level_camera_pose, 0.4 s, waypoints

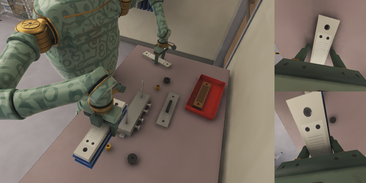R -85 522 325, 0 100 0, 91 0 -41, 59. L 193 737 1036, -1 100 0, -66 0 -75, 70. Base. Camera 752, 3 72 70, 100 -5 0
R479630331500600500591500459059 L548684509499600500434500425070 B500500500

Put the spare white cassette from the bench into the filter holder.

R479630331500600500591500459050 L548684509499600500434500425030
